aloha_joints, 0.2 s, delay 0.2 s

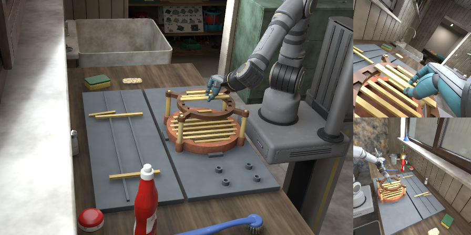R joints -47 -4 -11 133 -51 81 154, 350 16 158, 29 -25 -93, -3 -97 25, 1, tips 12 29 105, 13 49 106, 5 35 55. Torso joints 539. Base. Camera 793 1138 779, -25 -82 -51, -97 25 6
[-0.822, -0.066, -0.196, 2.322, -0.882, 1.421, 2.684, 0.01, 0.012, 0.029, 0.105, 0.013, 0.049, 0.106, 0.005, 0.035, 0.055, 0.539, 0.000, 0.000, 0.000]

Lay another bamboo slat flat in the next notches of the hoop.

[-0.803, -0.124, -0.219, 2.338, -0.844, 1.352, 2.644, 0.00, 0.013, 0.034, 0.103, 0.014, 0.043, 0.103, 0.005, 0.035, 0.056, 0.539, 0.000, 0.000, 0.000]
